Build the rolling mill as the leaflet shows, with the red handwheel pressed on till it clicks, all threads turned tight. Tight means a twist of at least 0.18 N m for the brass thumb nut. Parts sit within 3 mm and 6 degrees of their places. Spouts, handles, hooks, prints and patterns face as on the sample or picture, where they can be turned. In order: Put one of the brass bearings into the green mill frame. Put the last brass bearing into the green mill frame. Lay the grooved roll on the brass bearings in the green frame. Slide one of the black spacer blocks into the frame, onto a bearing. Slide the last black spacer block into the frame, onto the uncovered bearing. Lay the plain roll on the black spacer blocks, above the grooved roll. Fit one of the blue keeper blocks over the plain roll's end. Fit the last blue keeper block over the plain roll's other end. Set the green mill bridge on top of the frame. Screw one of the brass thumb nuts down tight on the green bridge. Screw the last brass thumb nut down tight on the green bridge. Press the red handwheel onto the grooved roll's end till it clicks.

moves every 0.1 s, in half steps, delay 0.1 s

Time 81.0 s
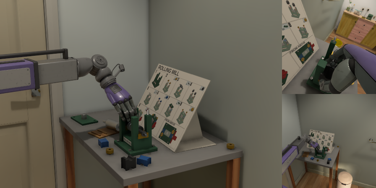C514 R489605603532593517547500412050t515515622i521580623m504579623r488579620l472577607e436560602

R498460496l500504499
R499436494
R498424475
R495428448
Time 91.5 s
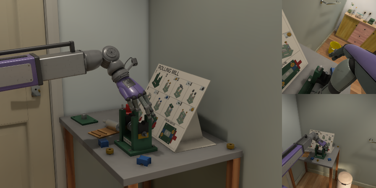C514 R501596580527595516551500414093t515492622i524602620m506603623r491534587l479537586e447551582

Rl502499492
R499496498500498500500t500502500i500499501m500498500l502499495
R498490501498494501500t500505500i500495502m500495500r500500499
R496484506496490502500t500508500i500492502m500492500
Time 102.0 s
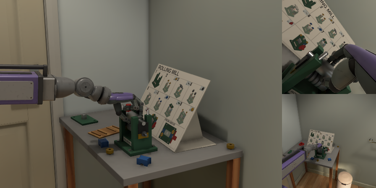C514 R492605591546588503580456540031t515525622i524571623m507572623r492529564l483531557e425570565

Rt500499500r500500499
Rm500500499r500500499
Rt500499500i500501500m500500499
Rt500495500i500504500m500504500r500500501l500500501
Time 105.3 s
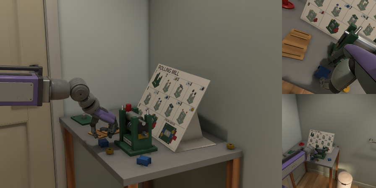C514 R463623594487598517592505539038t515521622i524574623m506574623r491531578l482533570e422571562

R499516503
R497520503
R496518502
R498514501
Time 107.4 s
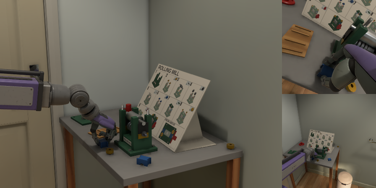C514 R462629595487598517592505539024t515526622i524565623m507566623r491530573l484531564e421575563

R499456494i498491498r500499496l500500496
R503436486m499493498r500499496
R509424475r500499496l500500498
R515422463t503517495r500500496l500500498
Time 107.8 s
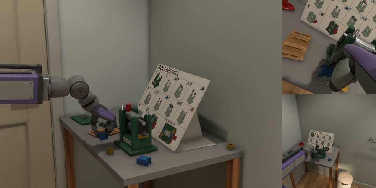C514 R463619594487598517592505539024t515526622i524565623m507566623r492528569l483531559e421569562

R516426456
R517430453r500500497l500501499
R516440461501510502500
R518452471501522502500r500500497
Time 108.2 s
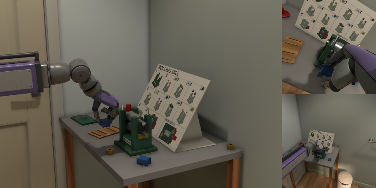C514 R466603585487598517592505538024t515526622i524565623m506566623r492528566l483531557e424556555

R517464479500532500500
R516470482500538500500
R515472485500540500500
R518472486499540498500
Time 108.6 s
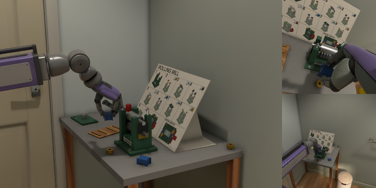C514 R470596580491597520599506515024t515526622i524565623m506566623r492528565l483531556e424550555

R521474489499540498500
R526476489500540500500
R529476492500540500500
R532478493500538500500
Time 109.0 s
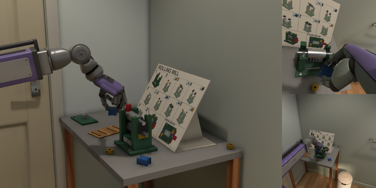C514 R475591578498598522599506485024t515526622i524565623m506566623r492528565l483531556e424546558

R533480495498538501500
R533480495500540500500
R533480497500540500500
R534482498500538500500
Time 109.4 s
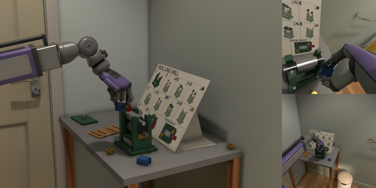C514 R483587577504598522590506457024t515526622i524565623m506566623r492528565l483531556e430542565

R535486500499538498500
R535488500499540498500
R536492502498540501500
R538494501498540501500
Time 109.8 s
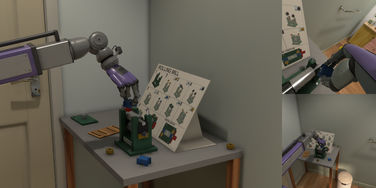C514 R491585578510598519574505433024t515526622i524565623m506566623r492528565l483531556e438539572

R537502504500538500500
R533510505500538500500
R522524506500532500500
R512534503500522500500
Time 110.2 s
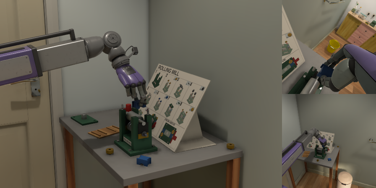C514 R498586579515598515552505415024t515526622i524565623m506566623r492528565l483531556e449540581

R504530500500512500500
R501520497
hold
hold
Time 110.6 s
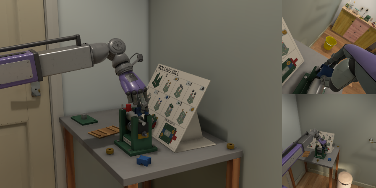C514 R500593579516598514545505411024t515526622i524565623m506566623r492528565l483531556e453545584

R497496499
hold
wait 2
R500498496500504500500
R502500495500510500500
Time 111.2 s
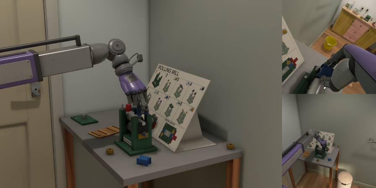C514 R499593579516598514545505411024t515526622i524565623m506566623r492528565l483531556e453545584

R500506496
R498510496
R497512497
R499514498
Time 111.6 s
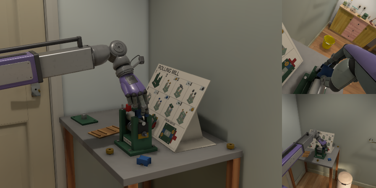C514 R500595579516598513542505409024t515526622i524565623m506566623r492528565l483531556e454547585

R499516498
R499514498
hold
hold
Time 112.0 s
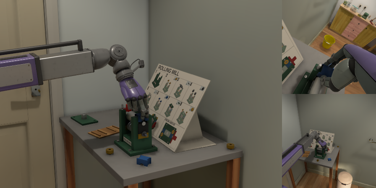C514 R500598579516598513542505409024t515526622i524565623m506566623r492528565l483531556e454550585

hold
Rt501513497i499493499m500495499
R499496498t500504499i500498499m500498499r500500499
R499494498t500499500i500501500m500500499r500500501
Rm500501500r499500500
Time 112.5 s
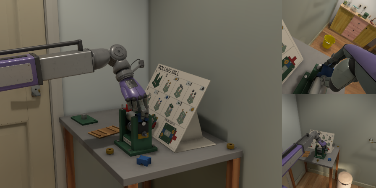C514 R500598579516598513542506409025t515526622i524565623m506567623r492528565l483531556e454550585

Ri500501500m500501500r500500499
Rt501500500i500501500m500501500r500500499
Rt500497500i500505500m500504500r500500503l500500502
Rt500494500i500509500m500507500l500500508
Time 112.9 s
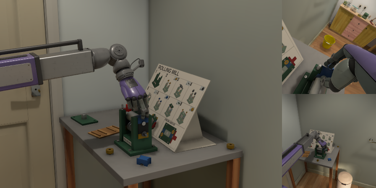C514 R500597579516598513542505409027t515525622i524566623m506568623r492528565l483531556e454550585

R498494496t500491500i500511500m500509500r500502508l500500510
R498488496t500492500i500509499m500509500r500502507l500500505
R498470496501506502500t500496500i500505499r500501503l500500505
R499454494501514502500r500501503l500500504
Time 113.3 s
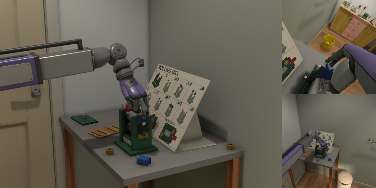C514 R500596579516598513542505409046t515516622i524578624m507578623r492530574l483531565e454549585

R499458477502522504500r500501503l500500504
R498474455502530504500
R499498442501536506500r500501501l500501502
R498516440501536506500
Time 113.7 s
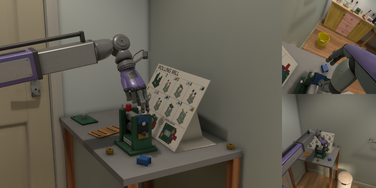C514 R500589574516598512527507404050t515515622i524580623m507580623r492531577l482531569e458542583

R500532444501536506500
R499542448501536506500l500501501
R500548454500536504500
R499552461500536504500
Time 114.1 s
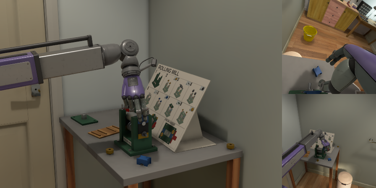C514 R500595562514599508500508400050t515515622i524580623m507580623r492532578l482532570e465546576

R499556468501536506500
R502558473501536506500
R502558480501534506500
R502562484501534506500
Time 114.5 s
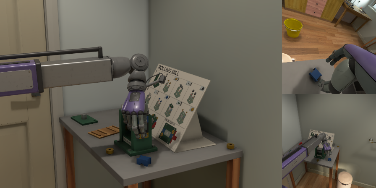C514 R500607555513599505473508404050t515515622i524580623m507580623r492532578l482532570e473556572

R502560490500530504500
R502554495502524504500
R501538497501516502500
R500522500
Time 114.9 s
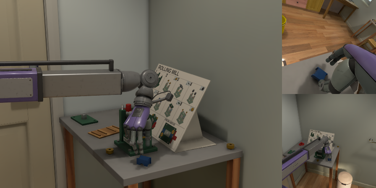C514 R500620553510599503453507412050t515515622i524580623m507580623r492532578l482532570e481567570

hold
R499500498
hold
hold
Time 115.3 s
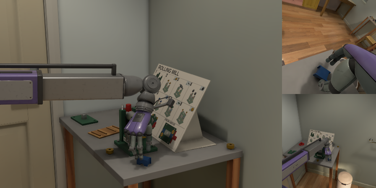C514 R500623553510599502450507414050t515515622i524580623m507580623r492532578l482532570e482570570

R499512498t500501500i500498500m500498500
R500524500t500504500i500495500m500495500
R500526500t500504500i500495500m500495500
R500518500i500495500m500495500
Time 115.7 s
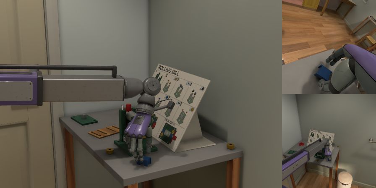C514 R501626553510600502450507414047t515516622i524578623m507578623r492532578l482532570e482573570

R499508498t500502500i500495500m500495500
R499502498i500495500m500495500
Rt500503500i500495500m500495500
Rt500505500i500495500m500495500
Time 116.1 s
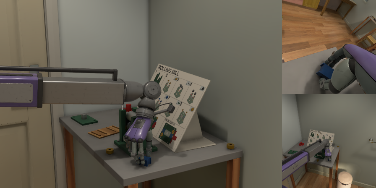C514 R501629553510599503450507414037t515519622i524571623m506572623r492532578l482532570e482575570

Rt500505500i500495500m500495500
Rt500505500i500495500m500495500
Rt500505500i500494500m500494500
Rt500504499i499498499m500498499
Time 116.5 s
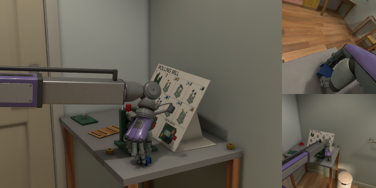C514 R501629553510599503450507414027t515524622i524566623m507566623r492532578l482532570e483575570

Rt500510497i499496499m500496498r500499497l501500499
Rt501517495i499494499m499494497r500499496l501499496
Ri499492498m499493497r500499496l502499496
Rt502517495i499491498m499491497r500499496l502499496
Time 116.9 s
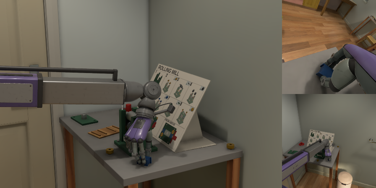C514 R501629553510599503450507414025t515525622i524565623m506565623r492531576l482532568e483575571

Rr500499496l501499496
Rr500499496l501499496
R499496498m500492497r500499496l501499496
R499490498r500499496l501500497
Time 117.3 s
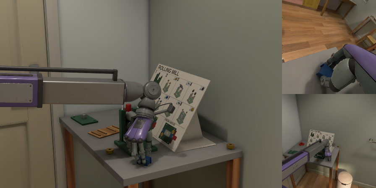C514 R501629553510599503450507414024t515525622i524564623m506565623r492530572l483530563e483575571

R499476498500498500500r500499496
R498450496500492500500r500499496l500501498
R501424497500486500500
R500404504500476500500r500500496l500501499
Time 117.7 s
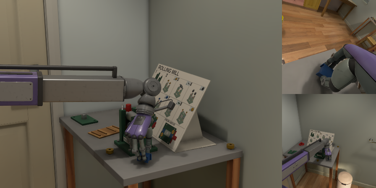C514 R501624553509600503452507412024t515525622i524564623m506565623r492529568l484530559e482571570

R501396517500466500500
R496394532500460500500
R493400549500460500500
R488410564500462500500
